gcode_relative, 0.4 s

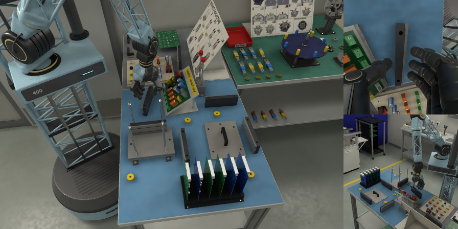R 233 374 86, -6 -7 -100, -65 -75 10, 34, tips 0 -30 175, 30 28 178, 0 27 178, -30 27 178. Base. Camera 1076 29 928, -58 33 -75, 53 85 -4

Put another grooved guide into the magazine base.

G91 G1 X-0.5 Y-0.4 Z-32.3 A0.0 B0.0 C0.0 S33.9
